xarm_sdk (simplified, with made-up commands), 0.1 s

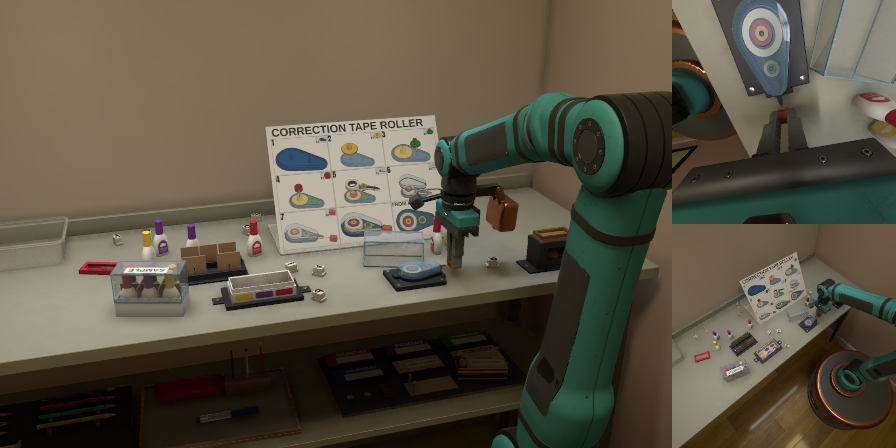R 441 -159 33, -1 0 -100, 94 -34 -1, 11. Camera -516 823 661, 76 -54 -37, -58 -81 -1
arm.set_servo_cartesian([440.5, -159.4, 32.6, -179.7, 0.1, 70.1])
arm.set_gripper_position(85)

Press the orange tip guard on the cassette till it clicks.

arm.set_servo_cartesian([440.6, -159.7, 29.9, -179.7, 0.0, 70.0])
arm.set_gripper_position(0)
